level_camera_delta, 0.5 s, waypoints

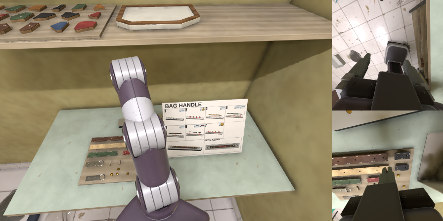R -145 702 478, 0 100 -1, 98 0 18, 3. L -491 596 -83, 0 100 0, 44 0 90, 94. Base. Head -64 47. Camera 778, 0 73 69, 100 0 0

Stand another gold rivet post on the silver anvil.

R450510620500500501498 L500500500 B500500500
